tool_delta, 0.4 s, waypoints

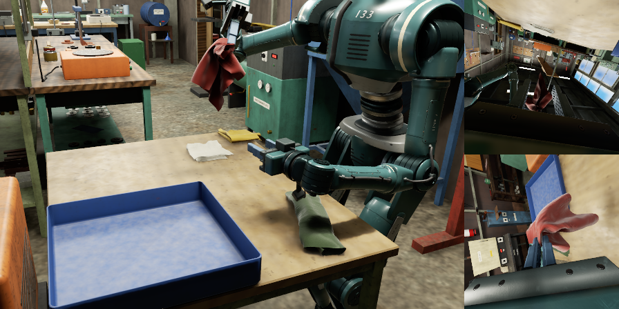R -2 139 1130, -12 65 -75, -29 70 65, 6. L 78 369 985, -52 0 85, -85 1 -52, 44. Base. Camera 518, 1 37 93, 100 -2 0

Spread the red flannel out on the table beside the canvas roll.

R500500500500500500499 B500500500
